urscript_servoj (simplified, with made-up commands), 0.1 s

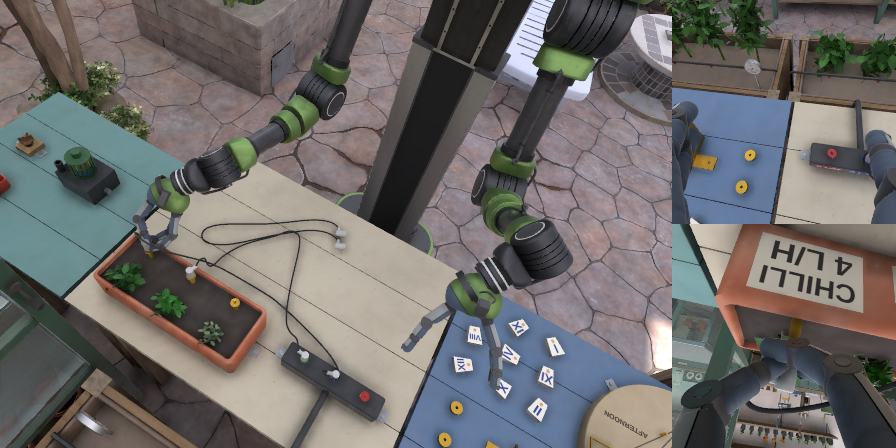R joints 9 14 82 132 42 101, 725 -357 117, 74 1 -68, -22 95 -23, 0, tips 0 -3 141, 12 -9 141, -12 15 146. L joints 15 17 113 40 -88 75, 674 304 302, 75 19 -63, 13 -98 -14, 126, tips 0 75 145, 12 -74 147, -12 -74 147. Torso joints 687. Base. Camera 1002 154 1006, -53 -18 -83, -51 85 14
right: servoj([0.1517, 0.2393, 1.4327, 2.3101, 0.7244, 1.7625])
right: rq_move(255)
right: set_thumb([0.000, -0.003, 0.141])
right: set_index([0.012, -0.009, 0.141])
right: set_middle([-0.012, 0.015, 0.146])
left: servoj([0.2572, 0.2915, 1.9789, 0.6932, -1.5410, 1.3077])
left: rq_move(0)
left: set_thumb([0.000, 0.075, 0.145])
left: set_index([0.012, -0.074, 0.147])
left: set_middle([-0.012, -0.074, 0.147])
set_torso([0.687])
set_base([0.000, 0.000, 0.0000])

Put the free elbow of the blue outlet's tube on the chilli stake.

right: servoj([0.1493, 0.2440, 1.4257, 2.3156, 0.7342, 1.7499])
right: set_thumb([0.000, -0.005, 0.141])
right: set_index([0.012, -0.007, 0.141])
right: set_middle([-0.012, 0.017, 0.146])
left: servoj([0.2559, 0.2943, 1.9765, 0.6920, -1.5415, 1.3089])
set_base([0.000, 0.000, 0.0002])
